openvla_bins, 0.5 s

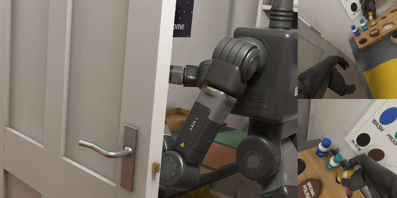R -188 64 1874, -8 97 22, -92 -15 35, 23, tips 15 27 125, 24 61 125, 6 67 125, -10 43 56, -22 42 51. L -126 124 1516, -8 98 20, 84 18 -51, 57, tips 15 -11 124, 24 -83 125, 6 -83 126, -10 -40 66, -21 -39 60. Base. Camera 537, 8 -98 -20

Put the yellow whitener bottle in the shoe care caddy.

130 130 128 130 128 128 21 128 128 128 128 128 128 128 128 128 128 128 128 128 128 128 128 128 128 128 128 128 151 128 128 128 128 128 128 128 128 128 128 128 128 128 128 128 128 128 128
